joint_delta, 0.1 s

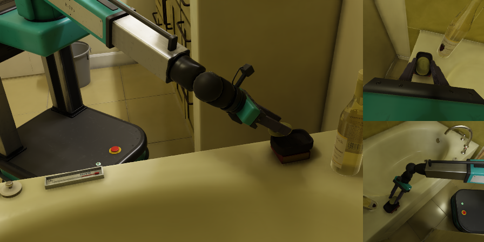R joints 10 77 197 53 -59 99, 874 45 106, 50 61 -62, 77 -63 0, 48. Torso joints 438. Camera 1225 -916 814, -48 67 -57, 83 56 -4

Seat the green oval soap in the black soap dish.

R487498513498516511496
